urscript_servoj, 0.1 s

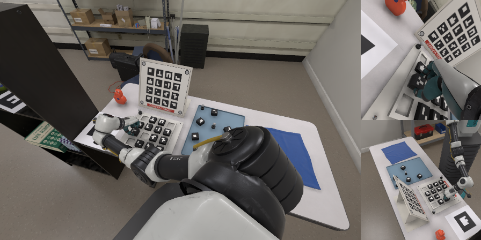R joints 36 -9 45 -47 -83 77, 547 -249 47, -19 -8 -98, 37 -93 0, 22, tips 14 22 124, 14 71 125, 7 45 62, -10 43 56, -22 42 51. Torso joints 415. Base. Head -50 51. Camera 44 -61 732, 40 -48 -78, -77 -64 1
servoj([0.6297, -0.1567, 0.7852, -0.8126, -1.4520, 1.3368])
rq_move(198)
set_thumb([0.014, 0.022, 0.124])
set_index([0.014, 0.071, 0.125])
set_middle([0.007, 0.045, 0.062])
set_ring([-0.010, 0.043, 0.056])
set_little([-0.022, 0.042, 0.051])
set_torso([0.415])
set_base([0.000, 0.000, 0.0000])
set_head([-0.8739, 0.8914])

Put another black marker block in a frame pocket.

servoj([0.6294, -0.1569, 0.7653, -0.8152, -1.4383, 1.3534])
rq_move(238)
set_thumb([0.015, 0.039, 0.120])
set_index([0.017, 0.052, 0.120])
set_middle([0.007, 0.045, 0.063])
set_ring([-0.010, 0.044, 0.055])
